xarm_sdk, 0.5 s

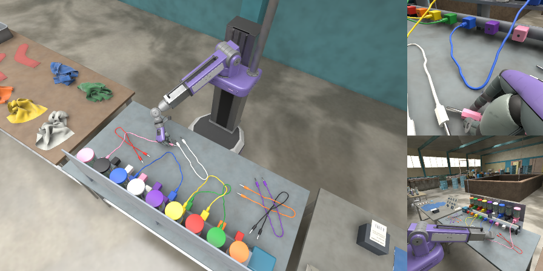R 634 -53 15, -23 52 -82, 95 31 -7, 0, tips 15 37 122, 16 62 122, 7 32 75, -8 29 68, -16 30 59. Base. Camera 1230 507 1309, -50 -26 -83, -54 84 6
arm.set_servo_cartesian([633.8, -52.6, 15.0, -175.0, -34.4, 105.0])
arm.set_gripper_position(0)
arm.move_thumb(15.2, 37.2, 121.5)
arm.move_index(15.7, 62.3, 122.2)
arm.move_middle(6.7, 32.2, 75.1)
arm.move_ring(-8.0, 28.7, 68.2)
arm.move_little(-16.2, 30.1, 59.0)
base.move(0.0, 0.0, 0.0)

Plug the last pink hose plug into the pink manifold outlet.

arm.set_servo_cartesian([645.0, -46.3, 84.1, -175.8, -34.0, 91.6])
arm.move_thumb(18.1, 56.1, 114.9)
arm.move_index(18.8, 45.8, 118.1)
arm.move_middle(6.8, 32.7, 70.3)
arm.move_ring(-8.0, 28.6, 63.3)
arm.move_little(-16.2, 31.1, 57.5)
base.move(-0.1, 0.2, 0.0)
